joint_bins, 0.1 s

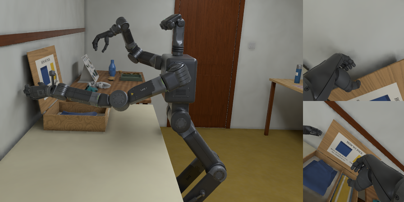R joints 95 53 -45 110 68 -104 44, 468 -269 1277, 21 0 -98, 98 0 21, 30, tips 15 24 124, 21 69 125, 4 69 125, -13 70 122, -28 72 109. L joints 63 6 -27 40 76 -20 54, 793 60 1095, 44 -89 7, -88 -42 25, 46, tips 15 -17 124, 21 -78 125, 4 -78 125, -12 -78 121, -27 -80 109. Torso joints 326. Base. Camera 274 1748 1447, -8 -97 -24, -100 7 5

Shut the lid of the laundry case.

128 128 128 128 128 128 128 80 128 128 128 128 128 128 128 128 128 128 128 128 128 128 128 129 127 128 127 128 129 127 123 128 128 128 128 128 128 128 128 128 128 128 128 128 128 128 128 128 128 128
